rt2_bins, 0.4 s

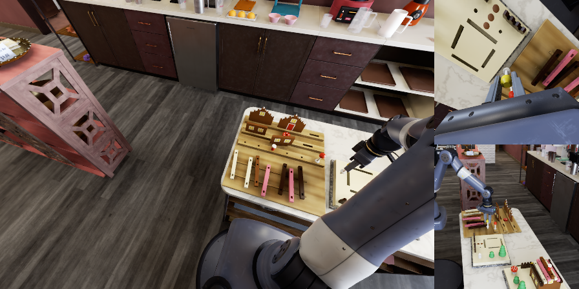R 490 -190 151, 0 1 -100, -81 59 0, 23. Base. Camera 8 179 752, 53 21 -82, 37 -93 0

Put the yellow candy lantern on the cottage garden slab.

0 97 57 116 128 128 111 209 128 128 128
